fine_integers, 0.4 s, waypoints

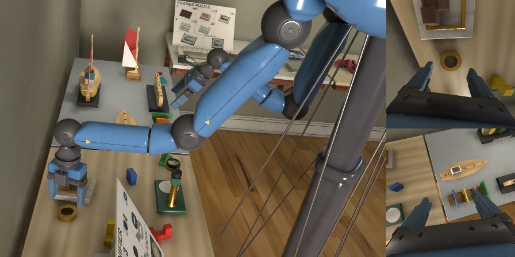R 514 -43 228, 51 23 -83, 58 -80 14, 94. L 483 488 71, 0 0 -100, -93 -36 0, 77. Base. Camera -249 1132 895, 43 -76 -49, -81 -56 17
51418,-4269,22776,-27912,-9681,-9051,9400,48292,48828,7089,25886,-17784,-69,7699,0,0,0

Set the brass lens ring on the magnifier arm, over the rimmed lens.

51435,-4256,22768,-27913,-9681,-9050,9400,48316,48679,2370,25925,-17816,2,6699,8,-7,0
